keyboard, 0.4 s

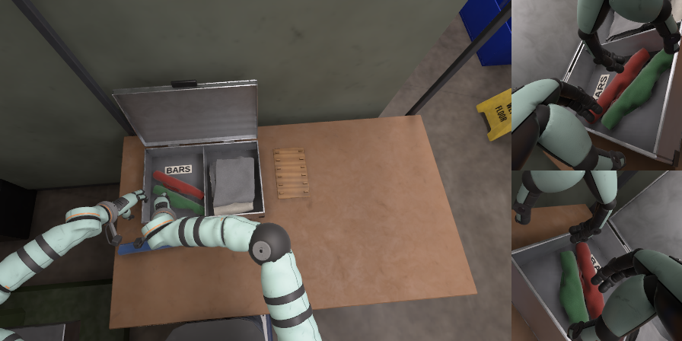R -275 915 198, 0 100 0, -31 0 95, 50, tips 12 8 104, 17 71 105, 3 70 105. L -369 915 209, 0 100 1, -51 0 -86, 49, tips 12 -9 104, 18 -71 105, 3 -71 105. Base. Camera 1891, 0 94 35, 100 0 0

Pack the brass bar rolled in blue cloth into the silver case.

R> a15 f5 s43 q7 L> a15 f5 s56 q7
